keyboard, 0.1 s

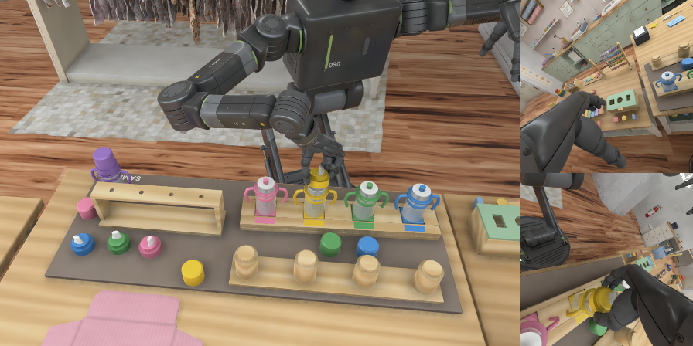R 136 692 676, -1 98 -20, 86 11 50, 46, tips 15 14 124, 24 75 125, 5 76 126, -10 43 56, -22 42 51. L 569 504 862, 0 100 0, -30 0 95, 96, tips 15 12 123, 21 -106 124, 4 -106 125, -13 -107 122, -28 -104 102. Base. Camera 855, 0 71 70, 100 1 0

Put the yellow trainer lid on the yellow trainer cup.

R> a1 f1 x15
